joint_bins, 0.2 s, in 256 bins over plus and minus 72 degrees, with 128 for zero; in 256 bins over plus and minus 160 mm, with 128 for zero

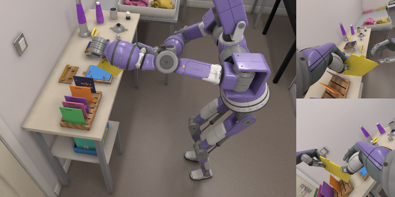R joints 53 40 -55 131 -30 -81 147, 530 -109 1104, 86 48 -20, 51 -85 14, 22, tips 15 29 124, 21 66 125, 4 66 126, -12 66 122. L joints 113 -6 -43 13 81 -81 -39, 637 -47 1138, -20 -17 -96, -50 86 -5, 0, tips 16 -39 124, 25 -51 126, 7 -52 125, -10 -43 55. Torso joints 476. Base. Camera 459 949 2012, -2 -64 -77, -100 2 2

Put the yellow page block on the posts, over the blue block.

128 128 128 128 128 128 128 60 128 128 128 128 128 128 128 128 128 128 128 128 127 129 128 132 128 128 130 1 128 128 128 128 128 128 128 128 128 128 128 128 128 138 140 121
